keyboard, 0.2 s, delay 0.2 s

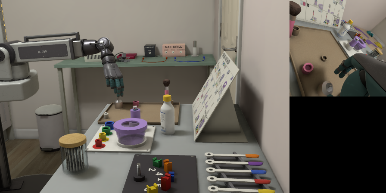R -138 387 1439, 0 100 0, 37 0 -93, 49, tips 15 16 122, 24 80 123, 6 79 123, -9 32 78, -18 32 70. Base. Camera 466, -1 28 96, 100 4 0

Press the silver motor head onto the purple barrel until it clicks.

> f12
